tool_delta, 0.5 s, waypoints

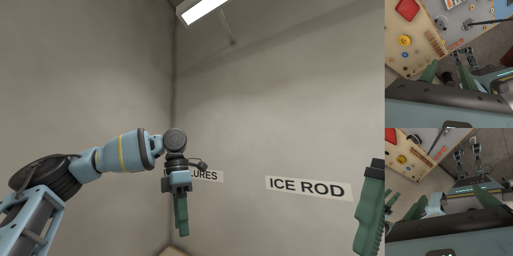R 189 102 83, -47 88 -1, 40 21 -89, 110. L -27 183 343, 12 97 -23, 25 -25 -93, 53. Base. Head 55 -9. Camera 591, 0 -16 99, 100 0 0

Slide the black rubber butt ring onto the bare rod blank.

R523510505539423539500 L522419577467538555496 B500500500
